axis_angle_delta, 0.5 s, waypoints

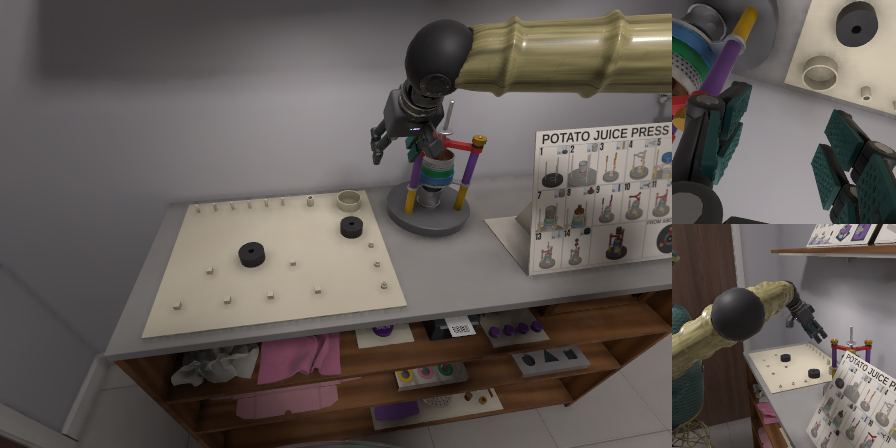R 688 -149 235, 56 4 -83, -7 100 0, 60. Base. Head -3 41. Camera 134 -5 526, 75 -4 -66, -5 -100 0

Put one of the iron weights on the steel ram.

position: -2.3 7.5 -11.2; rotation: 0.31 -0.57 0.76 1.0; gripper: 7.0
base: 0.0 0.0 0.0
